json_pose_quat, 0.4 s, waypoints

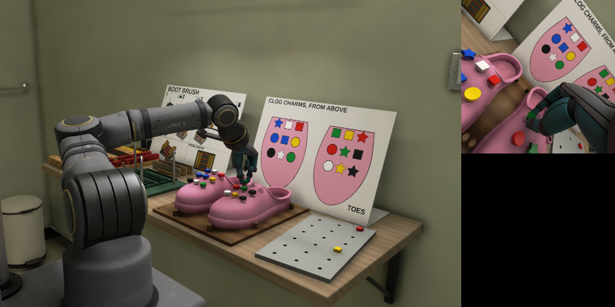R 547 155 94, 0 0 -100, 100 1 0, 3, tips 13 28 104, 13 50 106, 5 38 53. Base. Camera -238 -530 420, 71 67 -24, 69 -72 3
{"arm": {"position": [0.547, 0.155, 0.094], "rotation": [0.000, -0.705, -0.709, 0.001], "gripper": 0.003, "thumb": [0.013, 0.028, 0.104], "index": [0.013, 0.050, 0.106], "middle": [0.005, 0.038, 0.053]}, "base": [0.000, 0.000, 0.000]}

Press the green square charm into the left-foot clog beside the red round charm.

{"arm": {"position": [0.546, 0.155, 0.083], "rotation": [-0.002, -0.701, -0.713, 0.002], "gripper": 0.000, "thumb": [0.017, 0.052, 0.094], "index": [0.018, 0.027, 0.094], "middle": [0.005, 0.038, 0.054]}}
